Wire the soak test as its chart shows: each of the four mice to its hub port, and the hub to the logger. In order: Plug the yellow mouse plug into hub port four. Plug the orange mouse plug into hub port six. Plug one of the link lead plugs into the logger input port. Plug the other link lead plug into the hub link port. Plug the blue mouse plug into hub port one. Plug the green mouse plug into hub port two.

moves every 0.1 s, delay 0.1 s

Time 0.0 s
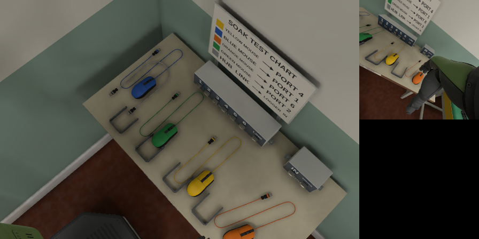C570 R504786247500600500577500564096t515488623i521606624m504606625r487607622e504674201

hold
Rm500498500
Ri498500500m500481499r500489501
Ri496500500m500456485r500458494
Ri495500500m502445462r502436467
Rm502458456r503449447
Ri498500500m502482468r502477457
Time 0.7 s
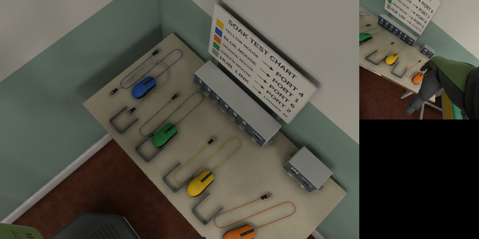C570 R504786247500600500577500563077t515488623i517605624m505553600r488551603e504674201

Rr501496479
Rm500499494r500499493
Rm500500496r500500495
Rr500501496 B501500503
B504500510
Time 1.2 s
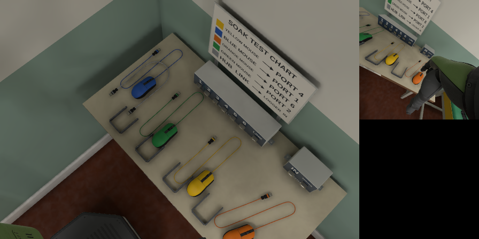C570 R504786247500600500577500563072t515488623i516605624m506544575r490540567e504674201

B507500521
R501500502 B511500532
B515501542
B519501550
B521501558
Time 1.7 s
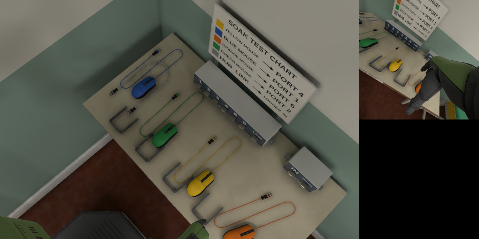C570 R506786263500600500570500571072t515488623i516605624m506544575r490540566e509673214

B524501565
R499500501 B526502573
B528502578
R499500502 B529502581
B531502583
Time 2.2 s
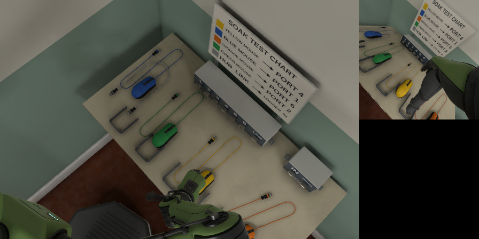C570 R503786302500600500550500586072t515488623i516605624m506544575r490540566e518673254

B531503585
B531503585
B530502581
B529502577
B527502575
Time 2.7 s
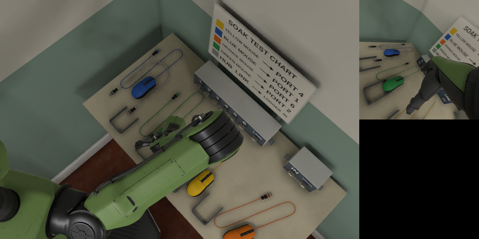C570 R488786346500600500523500597072t515488623i516605624m506544575r490540566e516673304

B525502570
B523502562
B520501554
B516501545
B513501536
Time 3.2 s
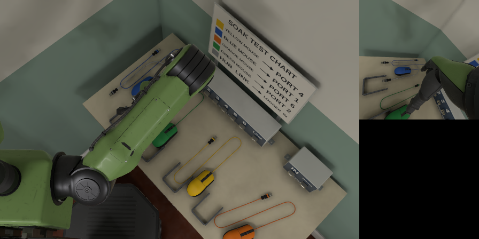C570 R467786375500600500500500600072t515488623i516605624m506544575r490540566e503673343

R501499498 B510501527
B506501516
R501500499
hold
hold
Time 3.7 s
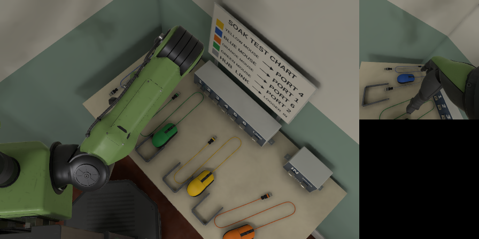C570 R460786382500600500493500600072t515488623i516605624m506544575r490540566e497673355

hold
hold
R503502503500499499500t500502500i500499500 B500500500
R509504505500497498500t500510501i500491501
R517506507500495497500t500513501i500488501
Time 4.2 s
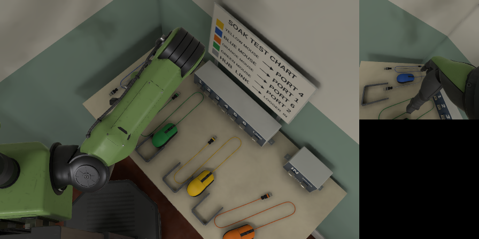C570 R461787383501600500492500600070t515489623i516604624m506544575r490540566e498674354

R523508509501494496500t500513499i499484496
R530511510501492495500t500512493i500486489
R536514511501491494500t500513485i500486483
R540516509501490494500t500511485i501489487
R541516505502490494500t501511489i501490493
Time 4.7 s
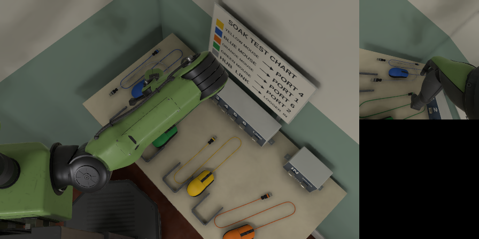C570 R476792388509600502479500598035t515512614i515579611m506544575r490540566e511681344

R542517501502490494500t501512495i501490499
R542519498502490494500i501495500
R542520495502489493500t501503499i501495500
R542522492503489493500
R541524487503490493500t500499500
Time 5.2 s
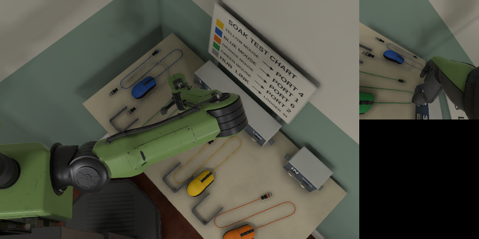C570 R498802388519598508461500592017t517524606i517568608m506544575r490540566e525696325

R540525483503490494500t500502500
R538527479504490493500t500503500
R535528476504490493500t500501500i500498500
R532530471504490493500t501505498i501493497m500500498r500500498
R530532468504490493500t500501499i500498499m500500499r500500499
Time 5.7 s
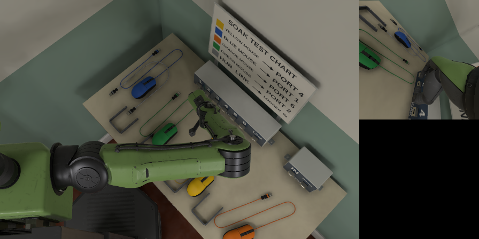C570 R518816378527594519445499583015t517525606i518566608m506544575r490540566e529713304

R526533465504491493500t500501500i499502500r500500501
R521532464504492493500i499504502m500500501r500500501
R515529466504493493500t500500501
R510525470503493494500
R506518478502495496500
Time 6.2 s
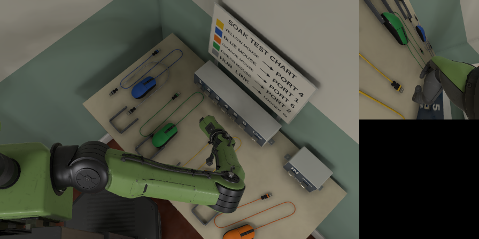C570 R530832361534589531433500574013t517527606i517566608m506544574r490540566e526731285

R503512485501497497500
R501506493
hold
R500500500
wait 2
R496504497501500500500
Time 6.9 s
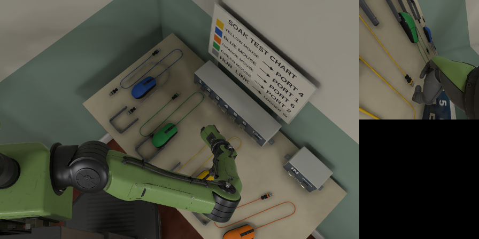C570 R531836355536587533430502571013t517527606i517567608m506544574r490540566e523736280

R493508495502500499500
R490512493503501498500
R490514494503501497500
R493514495504501497500
R497512498504501497500
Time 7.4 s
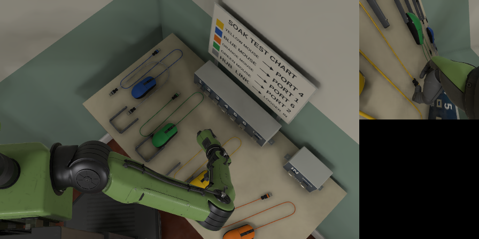C570 R528841353539585537431501572013t517527606i517567608m506544574r490540566e519742275

R499509499503501497500
R499507500
R499504499501500499500
Rt501504500i501497501
Ri500496501
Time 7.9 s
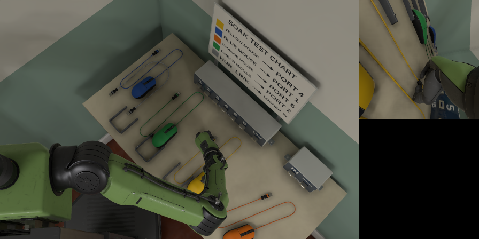C570 R527844353542582540431500572012t517527606i518566607m506544574r490540566e515748273

hold
Rt501503501i500496501
R501504497t501503501i501496501
hold
Rt501503500i501495500
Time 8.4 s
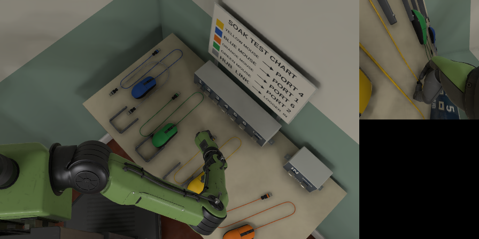C570 R527844353541582540431499572007t517531606i518562607m506544574r490540566e515748273

Rt501503500
Rt501503500
Rt501503500
Rt501503500i500500501
Rt501503500
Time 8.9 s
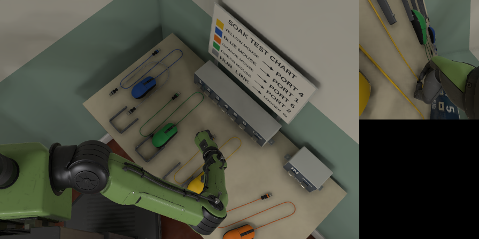C570 R527844354541582540431499572004t517534606i518561607m506544574r490540566e515748273

Rt501499500
Rt502506496i502492496m500500499r500500498
Rt503515491i503484491m500500497r500500497
Rt503520487i504479487r500500497
Ri503480489m500500497r500500497
Rt503519488m500500497r500500497
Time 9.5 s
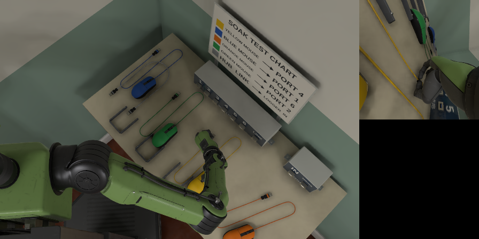C570 R527844354541582541431499572001t518536605i521560606m506544571r490540563e515748273

Rt503519488m500500497r500500497
Rm500500497r500500497
hold
R503503497m500500497r500501497
R503501497
R503499497498500501500m500500497
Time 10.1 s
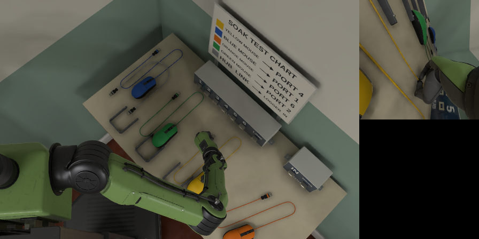C570 R527844353541582540431499572001t517537605i518561607m506544567r490541558e515748273

R503496497497500501500i504480487r500501499
R502494498498500501500
R501493500498500502500t501516490i503484490m500501498r500501499
R501493500498499502500t501511493i502488493r500501498
R501492500497499502500t500507495i501491495m500501498
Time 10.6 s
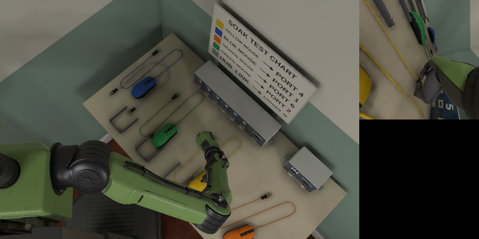C570 R528842352540584537431500572001t518536606i519560607m506544563r490542556e517744274

R501492500497499502500r500501499
R501491500497499503500
R500490500496499504500
R500489501494501503500
R500490503494503502500
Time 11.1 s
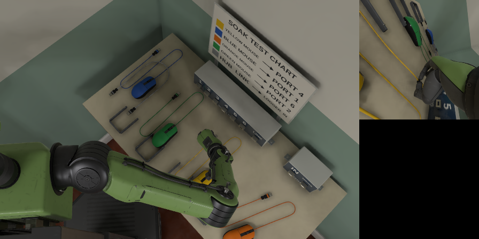C570 R528838352535588533429501571002t517535606i519559607m506545562r490544555e522737278

R502493504494506500500
R504494505494508498500
R505495505495509496500
R505497505497509496500
R504498503498508497500
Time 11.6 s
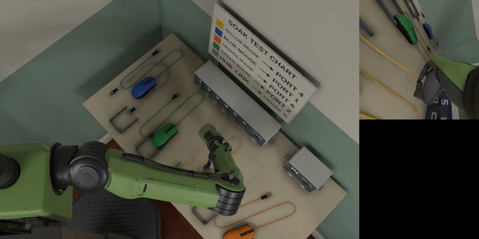C570 R530834354539590520438509578002t517535606i519559607m506545562r490544555e526729284

R503498502499506497500
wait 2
R500500500500500500500
hold
B500500501
B497500511
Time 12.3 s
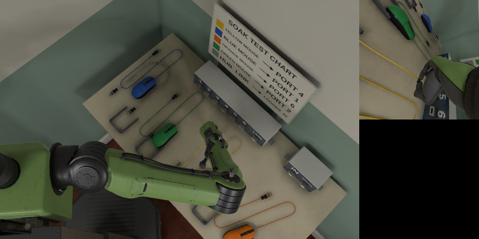C570 R531834355543589515445513582002t517535606i519559607m506545562r490544555e526729284

B493500529
R499499501 B489500547
B487499558
Rt499508496m500500501r500500501 B486499558
B488499549
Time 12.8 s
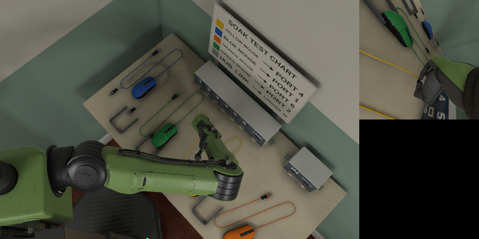C570 R522833365541589520436513576002t517535606i519559607m506545562r490544555e525729294

B492500531
hold
R501501499
hold
hold
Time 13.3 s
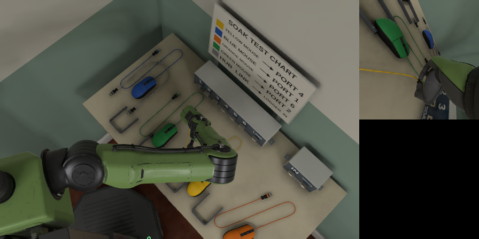C570 R513833373539589524429513569002t516535606i519559607m506545562r490544556e523729303

hold
hold
hold
hold
R500498500
R500496500
